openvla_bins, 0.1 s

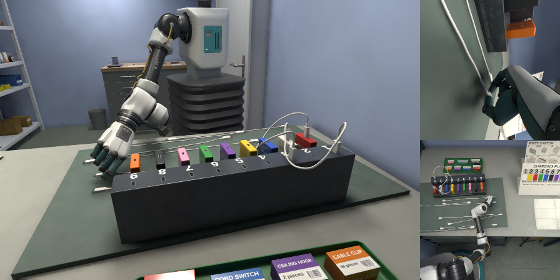R -278 91 628, -60 79 9, 30 32 -90, 1, tips 19 35 107, 19 57 108, 6 45 63, -10 43 56, -22 42 51. Base. Camera 347, -2 -92 -39

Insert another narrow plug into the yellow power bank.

128 130 129 128 128 128 1 128 128 128 128 128 128 128 128 128 128 128 128 128 128 128 128 128 128
